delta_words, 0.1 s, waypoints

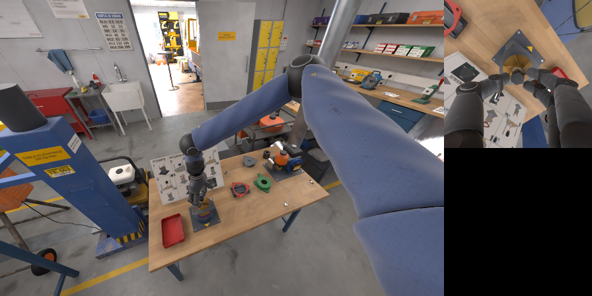R -113 697 437, 0 100 1, -44 1 -90, 28, tips 0 -27 176, 15 26 178, -15 22 177. Base. Camera 882, 0 64 77, 100 0 0

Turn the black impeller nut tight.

R down 1 near 1 ccw 21 open 2t500500500i500500500m500504501 B499500500
